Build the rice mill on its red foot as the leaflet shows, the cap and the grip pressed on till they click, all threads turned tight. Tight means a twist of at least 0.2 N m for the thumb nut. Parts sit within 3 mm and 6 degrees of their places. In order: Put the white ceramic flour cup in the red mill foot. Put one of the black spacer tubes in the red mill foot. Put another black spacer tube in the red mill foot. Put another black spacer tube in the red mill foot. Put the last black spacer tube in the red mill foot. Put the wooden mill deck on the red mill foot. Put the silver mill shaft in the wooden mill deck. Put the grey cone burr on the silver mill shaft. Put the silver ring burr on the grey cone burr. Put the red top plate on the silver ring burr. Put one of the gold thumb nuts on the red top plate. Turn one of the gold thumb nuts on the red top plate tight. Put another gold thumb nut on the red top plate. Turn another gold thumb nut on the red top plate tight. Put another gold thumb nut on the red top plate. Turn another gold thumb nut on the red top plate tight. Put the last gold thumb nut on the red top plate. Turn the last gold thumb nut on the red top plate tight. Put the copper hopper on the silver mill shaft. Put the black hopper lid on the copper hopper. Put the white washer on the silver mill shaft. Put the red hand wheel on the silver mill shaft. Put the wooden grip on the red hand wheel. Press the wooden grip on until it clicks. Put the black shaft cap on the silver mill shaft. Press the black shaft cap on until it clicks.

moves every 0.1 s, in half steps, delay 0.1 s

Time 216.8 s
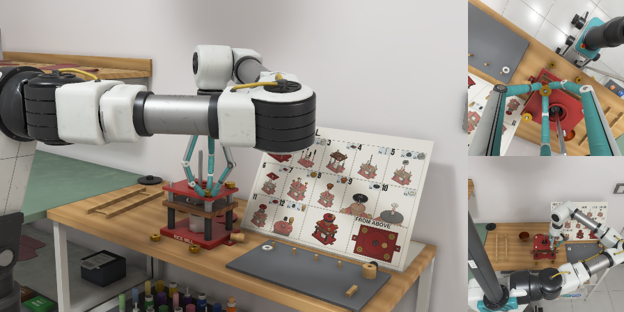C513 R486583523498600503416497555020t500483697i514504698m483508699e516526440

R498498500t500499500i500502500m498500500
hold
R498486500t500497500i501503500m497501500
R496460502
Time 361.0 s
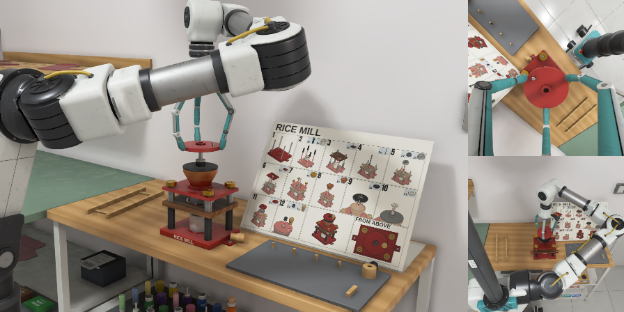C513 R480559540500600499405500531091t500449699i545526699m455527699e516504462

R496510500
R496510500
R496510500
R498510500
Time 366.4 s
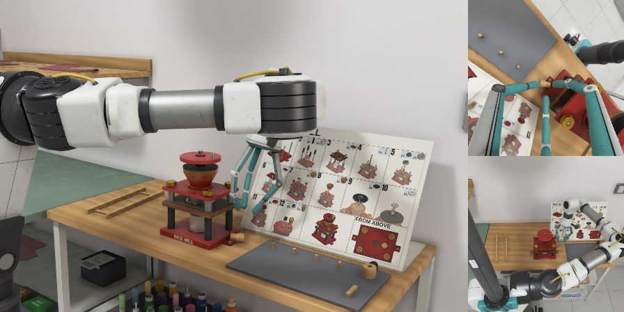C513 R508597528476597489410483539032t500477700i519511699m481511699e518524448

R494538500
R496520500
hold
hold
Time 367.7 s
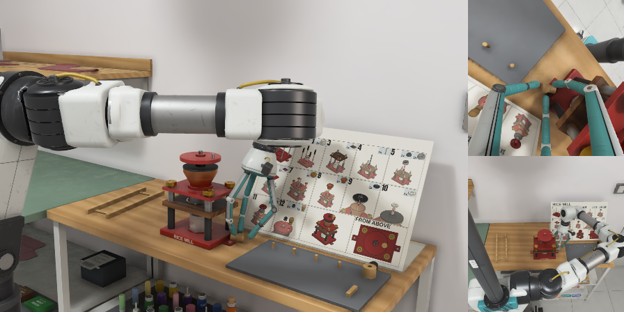C513 R506612530477597489410483540032t500477700i519511699m481511699e518527450

hold
hold
Rt500503500i498499500m502499500
Rt500505500i496498500m504498500
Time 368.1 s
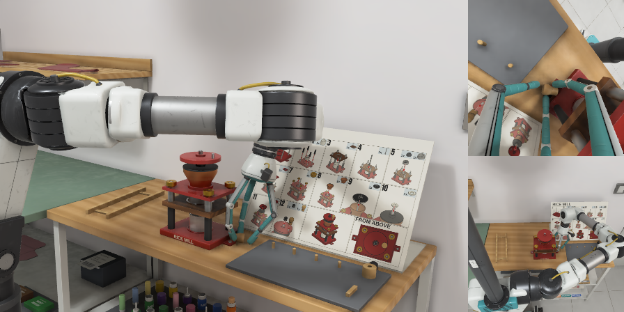C513 R506613530477597489410483540031t500478700i519511699m481511699e518528450

Rt500505500
Rt500505500i497498500m504498500
Rt500505500i496498500m504498500
Rt500505500i501500500m500501500
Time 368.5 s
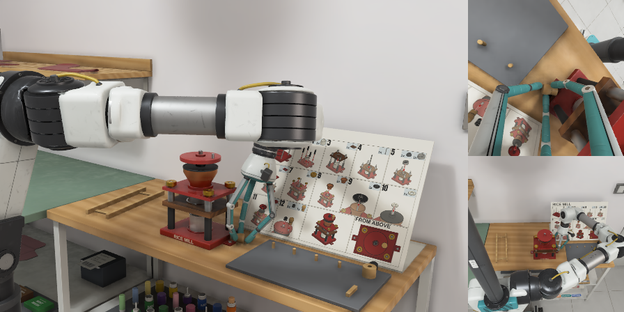C513 R506613530477597489410483540021t500485700i516509699m485509700e518528450

Rt500501500i499500500m501499500
Rt500504498i493496498m507496498
Rt500507497i488493496m513492495
Ri490495497m511494496
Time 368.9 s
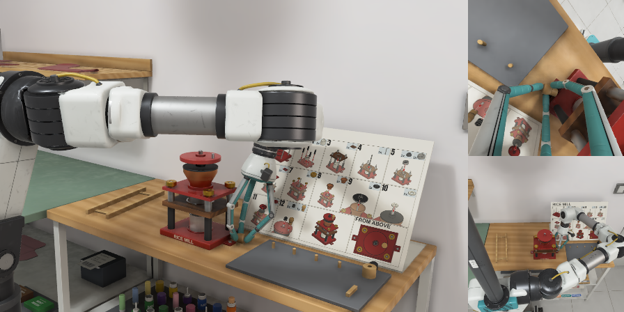C513 R506613530477597489410483540018t500487699i515508699m485508699e518528450

hold
Ri490495497
Rm511494496
Ri489495496
Rt500507498m512494496
hold
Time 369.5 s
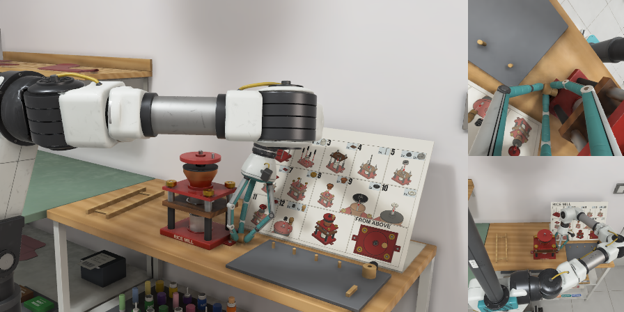C513 R506613530477597489410483540018t500487699i515508699m486508699e518528450

Ri489495496
R500486498i488495496m513494495
R502466496t500508497
R506442494500498500500m514493495
R509420490502494502500i487494495
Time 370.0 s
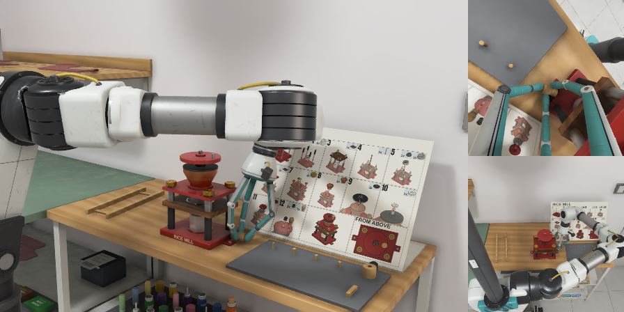C513 R507611529477597489410483540017t500488699i515509699m486508699e518527449

R511400485504488502500
R515380481506480504500m515493495
R513374479514462507500
R509376482527440513500t500508497i486493495e490482464
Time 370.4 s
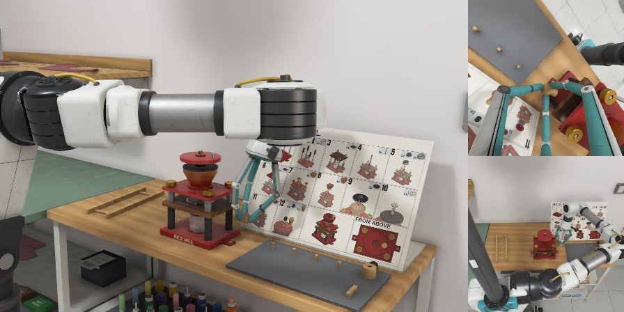C513 R509595527477597490407481533017t500488699i515509699m486508699e517524445

R501386484537420518500e488486465
R497392486545410522500
R494402490551408521500
R492416492559410519500
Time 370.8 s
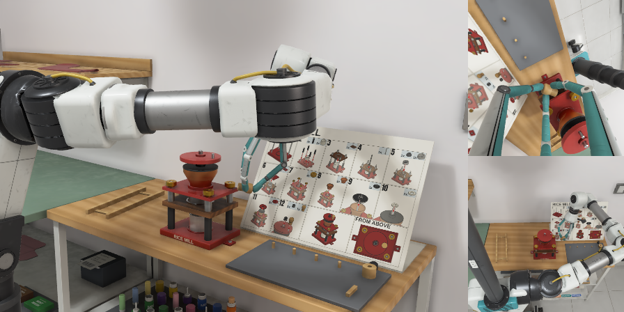C513 R510577525469595498406469487017t500488698i514509699m486508699e516522439

R490428493567414517500
R488438495571418517500
R486444497573420516500
R484450499577422514500
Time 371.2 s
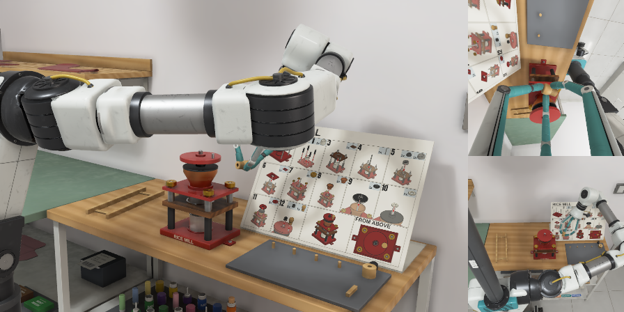C513 R507565525457589514428475436017t500488698i514509699m486508699e514525432

R482458499581428510500
R482466497588434508500
R482474497592440505500t500508498i486494495m516493494
R482480499594442505500
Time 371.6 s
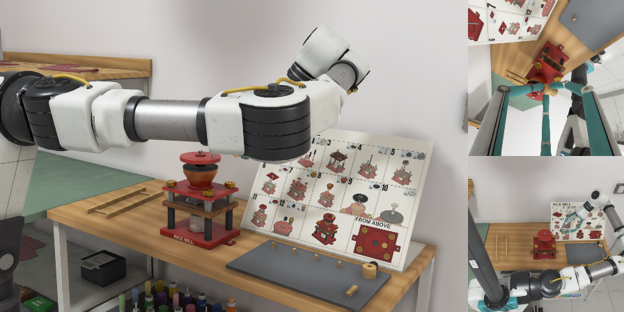C513 R504558526442575531461508408017t500488698i514509699m486508699e511529423

R478484503596446503500
R474486507598452499500
R467490512602460495500
R461494516604466493500
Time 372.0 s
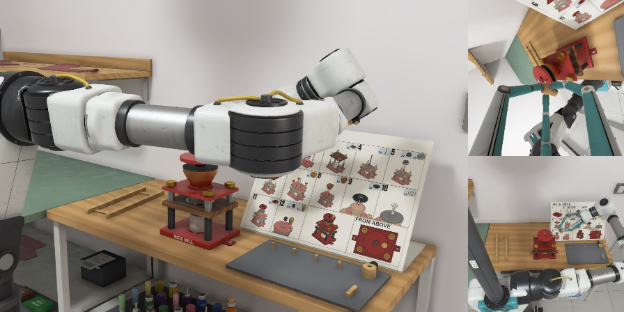C513 R500554528429553547487555418017t500488699i514509699m486508699e507531416

R457500518604472491500
R459506520600476491500
R461514520586480492500
R463522520568488493500
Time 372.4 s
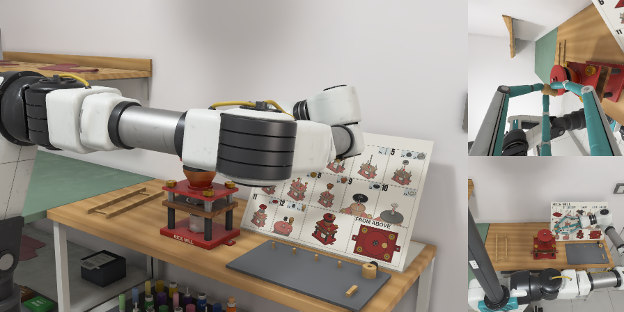C513 R493552532422526557500591459017t500488699i514509699m486508699e505533412

R471522517546494496500
R479516511
hold
hold
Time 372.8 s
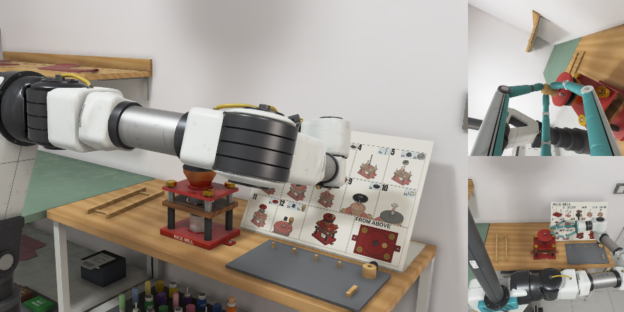C513 R489555534420513558504598483017t500488699i514509699m486508699e505533413

hold
R496498500
Rt499507498m516494494
hold
R496498500502500498500
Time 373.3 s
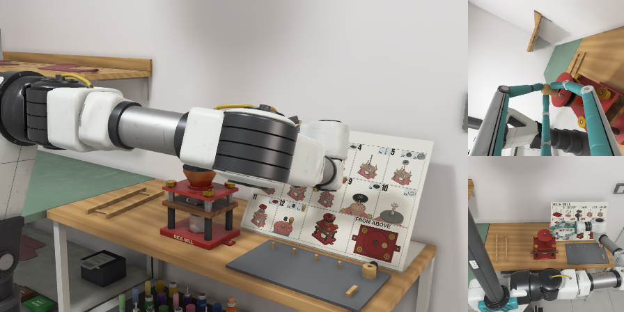C513 R489555535420513558504599484017t500488699i515509699m486508699e505533413

R496500498504500494500
R496502496505500490500
R496504496505500488500
R496506496505500488500
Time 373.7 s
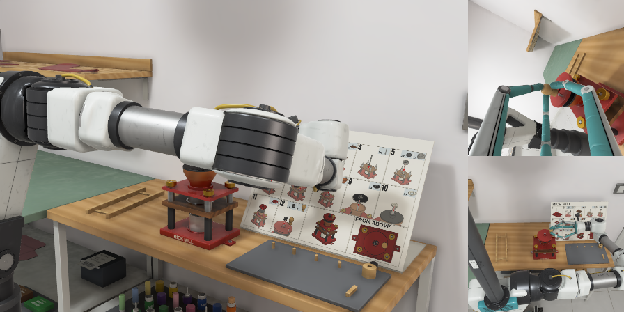C513 R489556534420514559507599486017t500488699i515509699m486508699e505533412

R496508498
R496510498
R496512500
R496512500
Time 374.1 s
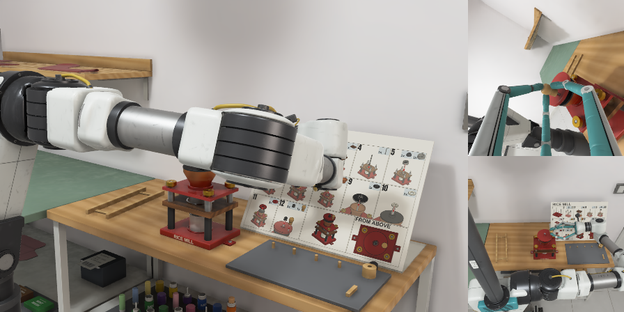C513 R489558534421516559511599488017t500488699i515509699m486508699e504533412

R496512500
R496510498
R496506498500500498500
hold
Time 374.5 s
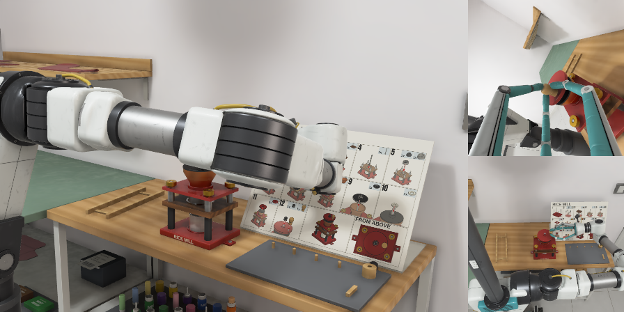C513 R489560534421516559511599488017t500488699i515508699m486508699e505533412

hold
Rt499507498i485495495m516493494
hold
hold
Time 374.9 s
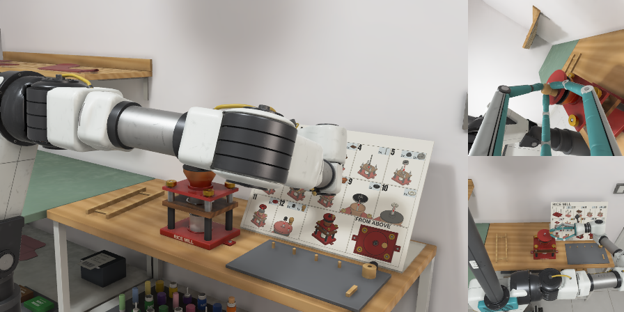C513 R489560534421517559512599488017t500488699i515508699m486508699e505533412

Rt500503499i493498498m508497497
Rt500501500i500500501m500501500
Rt500499500i501500500m499501500
Rt500498500i501501500m499501500
Rt500498500i501501500m499501500
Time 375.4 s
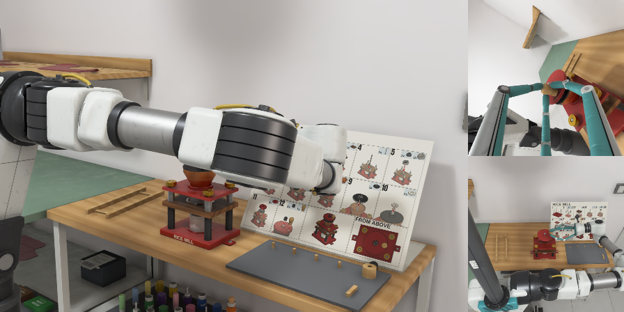C513 R489560534421517559512599488021t500486699i516509700m484509699e505533412

Rt500498500i502502500m498501500
Rt500491500i506503500m495503500
Rt500491500i504502500
Rt500495500
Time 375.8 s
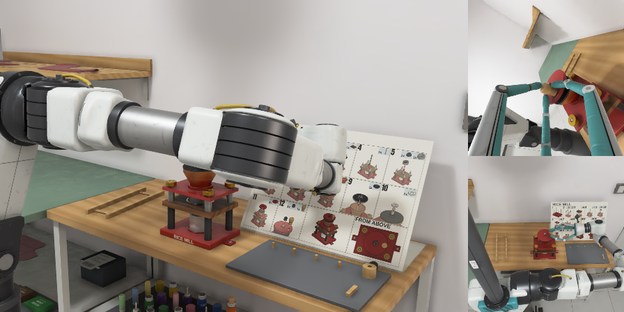C513 R489560534421517559512599488032t500478699i520511700m481511699e505533412

hold
R506494494
R517490485
R525482479496500494500
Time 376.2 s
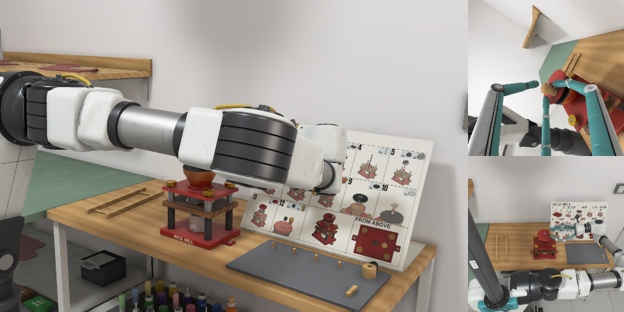C513 R489560534421517559512599488035t500476699i521512700m479512699e505533412

R523474479487498483500
R513466485476498467500t500505500i495498500m504498500
R504458494464498452500
R494454500455500440500t500505500i495498500m504498500
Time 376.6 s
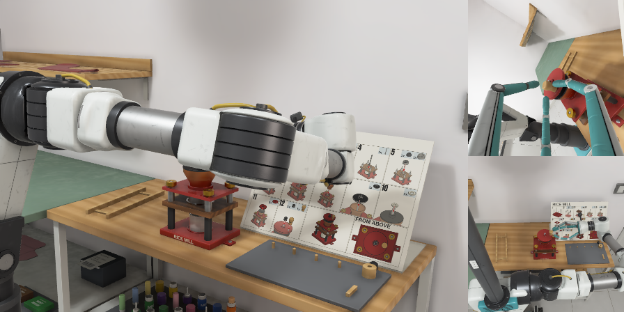C513 R493558531422526557519597482033t500477699i520511700m480512699e504532411

R488454507451500434500t500505500i496497500m504498500
R485460511451502432500t500505500i496497500m504498500
R481466515451502432500t500505500i496497500m503498500
R477472519451502432500t500505500i495498500m503498500
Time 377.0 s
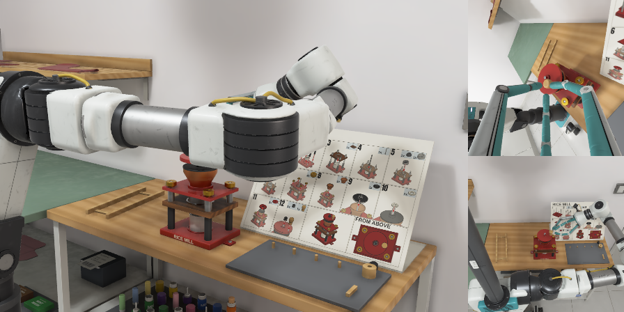C513 R493553531440568543553574458017t500486699i513507700m486508699e509529420

R473476521448502430500t500505500i495498500m503498500
R469480524448502430500t500505500i496497500m503498500e539438632
R465486526451502432500t500505500i496497500m503498500e531430639
R465490524455500438500t500505500i496497500m503498500e519426633
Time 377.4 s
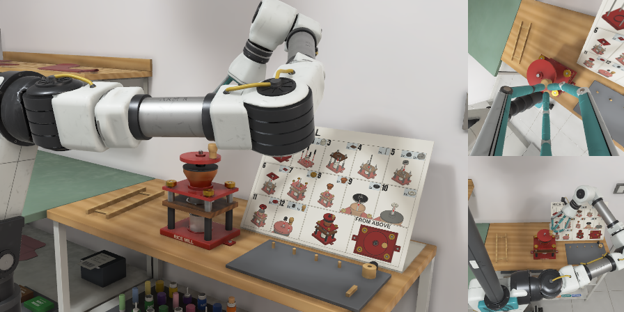C513 R491552533472594520574535442006t500492699i507504700m490506699e516520441

R469496520463500450500t500504500i495498500m504498500
R479498513474500465500m504498501
R486500507487500481500t500503500m504498500
Rm505497500
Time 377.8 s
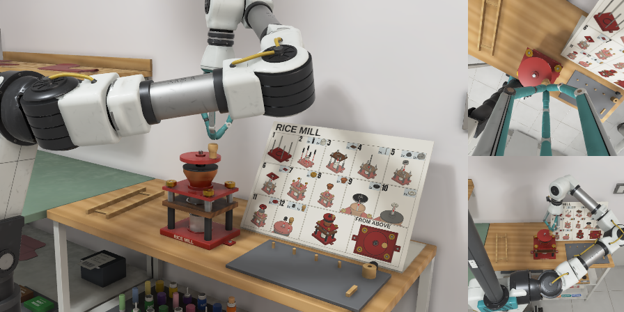C513 R488552535498600501579502438000t500495700i505504701m493504700e517512457

Rt500506498i493495497m506496498
Rm506496497
Rm505497497
R496498500t500506498i492495497m506496497
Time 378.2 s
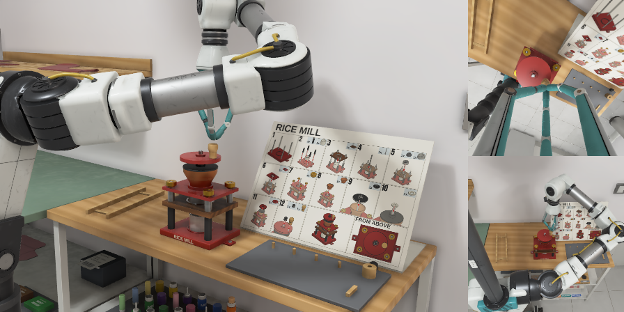C513 R488552535500600500579500438000t500496700i504504700m494504700e517512458

Ri492494496
hold
R496502500
R496508500i493495497
R496512500
R496512502
R496512500
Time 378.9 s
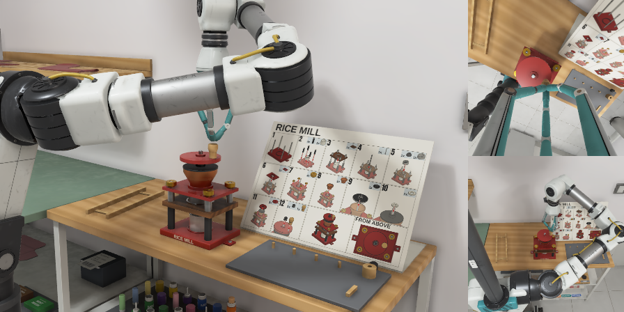C513 R488554535500600500579500438000t500496700i504504700m494504700e517512458

R498512500
R500512496t500505498i493496497
R502512496
R502512496t500507497i490494496m509495496
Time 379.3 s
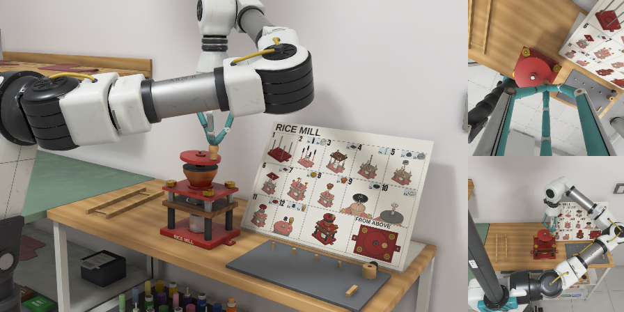C513 R488556535500600500579500438000t500496700i504504700m494504700e517513457

R500514498t500511495i485490493m514491494
R500518498t500512495i484489492m515491493
R498520498i484489493
R498524500t500512496
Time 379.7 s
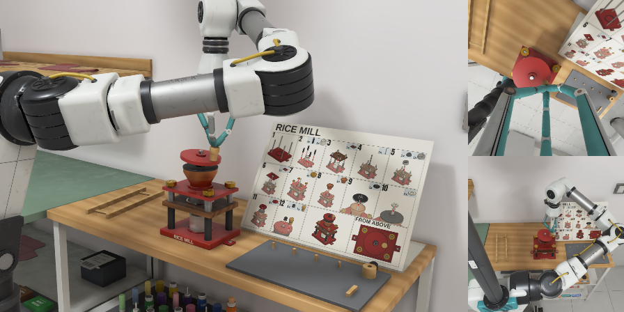C513 R489557534500600501579500438000t500497699i504504700m495504699e517514456

R498528500
R498498500500500500500
hold
hold
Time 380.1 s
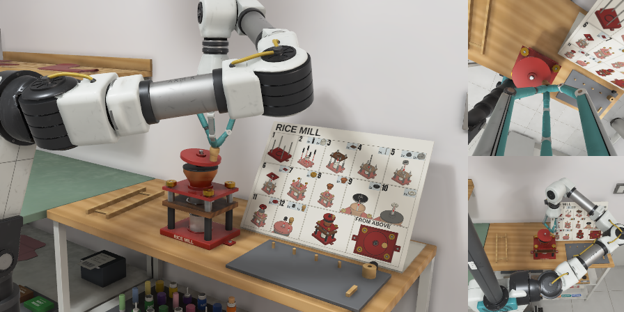C513 R489557534500600501579500438000t500497699i504504700m495504699e517514456

hold
hold
hold
R496498500498500500500
R494494500t500510496i487491494m512492495
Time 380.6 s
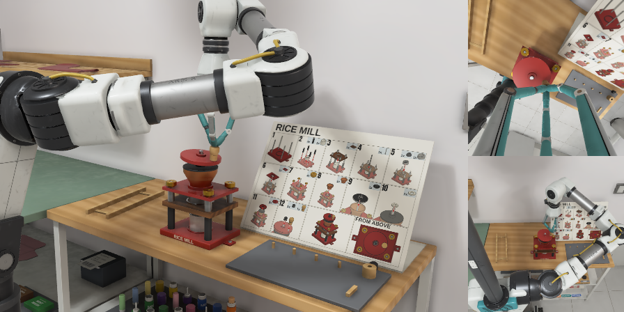C513 R489556534500600501579500438000t500497699i504504700m495504699e517514456

R494490502t500502499i496496497m505497498
R494484502t500498500i501499499m500499500
R504474496500506500500t500491500i507503500m494503500
R517470489500512500500t500487500i511506500m490506500
